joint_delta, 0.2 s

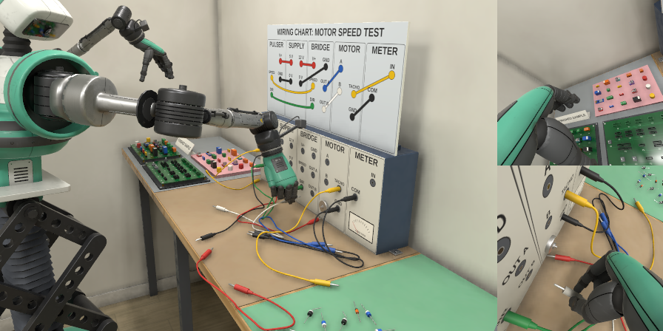R joints 87 70 -95 87 67 -80 141, 523 -475 62, 35 21 -91, -37 -86 -34, 0, tips 16 37 124, 16 58 125, 6 45 63, -10 43 56, -22 42 51. L joints 98 41 -62 108 65 -100 58, 512 113 353, 0 0 -100, -100 0 0, 96, tips 15 12 123, 21 -106 124, 4 -106 125, -13 -107 122, -28 -104 102. Torso joints 256. Base. Camera -320 -1164 510, 67 67 -31, 70 -71 -1

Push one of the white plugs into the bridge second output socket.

R499489502478499510482500t501511496i502488496m500500500r500499500l500500500 L500499500499500500500500 B500500500
